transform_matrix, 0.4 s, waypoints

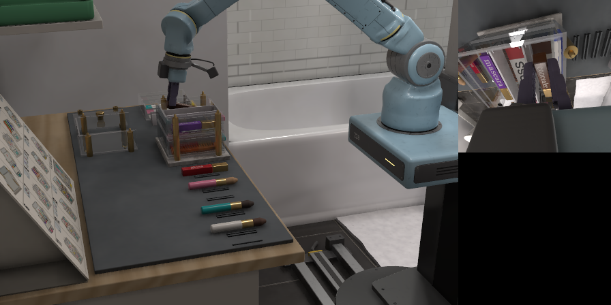R 670 -111 136, 17 0 -99, 1 -100 0, 16. Base. Camera 967 1447 665, -25 -89 -39, -96 28 -1
matrix: 0.985 0.011 0.171 0.670 0.010 -1.000 0.003 -0.111 0.171 -0.001 -0.985 0.136; gripper: 0.016
base: 0.000 0.000 0.000

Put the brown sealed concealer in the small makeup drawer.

matrix: 0.982 0.011 0.186 0.670 0.010 -1.000 0.004 -0.111 0.187 -0.002 -0.982 0.136; gripper: 0.031
